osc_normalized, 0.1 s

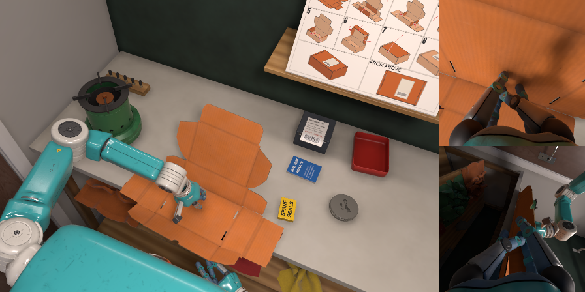R 270 -50 848, 38 92 -7, 44 -11 89, 0, tips 0 20 112, 18 0 131, 0 22 130, -18 0 130. L 433 56 882, 27 -19 -94, -76 55 -33, 0, tips 0 -21 112, 16 0 131, 0 -24 130, -18 0 131. Base. Camera -75 -228 1945, 56 23 -80, 39 -92 1

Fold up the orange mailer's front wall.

[-0.010, 0.015, 0.028, -0.017, -0.005, 0.007, 1.00, 0.000, 0.000, 0.000, 0.000, 0.000, 0.000, 0.000, -0.006, -0.001, 0.000, 0.000, 0.000, 0.000, 0.000, 0.000, 0.000, 0.000, 0.000, 1.00, 0.000, 0.010, 0.006, 0.000, 0.000, 0.000, 0.000, 0.000, 0.000, 0.006, 0.000, -0.007, 0.000, 0.000, 0.000]
